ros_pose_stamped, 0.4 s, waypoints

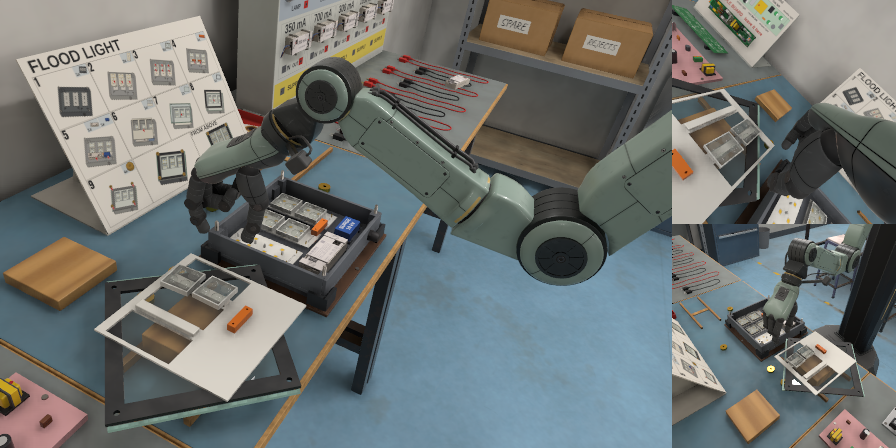R 676 227 106, 0 1 -100, 90 43 1, 29, tips 19 23 149, 20 90 151, 8 52 90, -13 48 80. Base. Camera 219 691 576, 42 -71 -57, -81 -58 13
pose: {position: {x: 0.6764, y: 0.2266, z: 0.1056}, orientation: {x: -0.532, y: -0.847, z: -0.004, w: 0.002}}
gripper: {position: 0.0289}
thumb: {thumb_x: 0.0194, thumb_y: 0.0231, thumb_z: 0.1489}
index: {index_x: 0.0198, index_y: 0.0898, index_z: 0.1505}
middle: {middle_x: 0.0078, middle_y: 0.0523, middle_z: 0.0895}
ring: {ring_x: -0.0134, ring_y: 0.0484, ring_z: 0.0799}
base: {forward: 0.0000, left: 0.0000, turn_left: 0.000}

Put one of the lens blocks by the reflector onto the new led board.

pose: {position: {x: 0.6774, y: 0.2489, z: 0.1049}, orientation: {x: -0.328, y: -0.945, z: -0.009, w: 0.004}}
gripper: {position: 0.0295}
thumb: {thumb_x: 0.0196, thumb_y: 0.0229, thumb_z: 0.1490}
index: {index_x: 0.0196, index_y: 0.0900, index_z: 0.1505}
middle: {middle_x: 0.0077, middle_y: 0.0527, middle_z: 0.0894}
ring: {ring_x: -0.0134, ring_y: 0.0484, ring_z: 0.0794}
base: {forward: -0.0001, left: 0.0000, turn_left: 0.000}
